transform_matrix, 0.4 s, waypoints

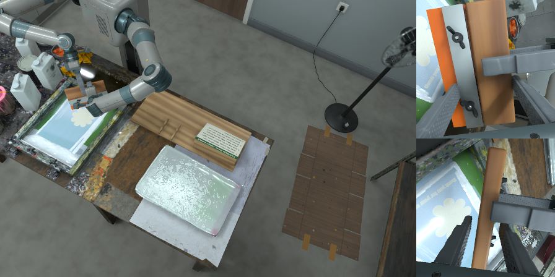R 435 172 192, 30 52 -80, 40 69 60, 46. L 411 207 189, -41 -69 -60, -29 -52 80, 87. Base. Camera 908 1150 1579, -42 -20 -88, -59 80 11
right matrix: -0.864 0.401 0.304 0.435 0.503 0.694 0.515 0.172 -0.005 0.598 -0.801 0.192; gripper: 0.046
left matrix: 0.866 -0.293 -0.405 0.411 -0.500 -0.520 -0.692 0.207 -0.008 0.802 -0.597 0.189; gripper: 0.087
base: 0.000 0.000 0.000

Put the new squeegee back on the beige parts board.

right matrix: -0.864 0.401 0.305 0.412 0.503 0.694 0.515 0.131 -0.005 0.598 -0.801 0.256
left matrix: 0.866 -0.296 -0.403 0.411 -0.500 -0.517 -0.695 0.207 -0.002 0.803 -0.596 0.191; gripper: 0.075
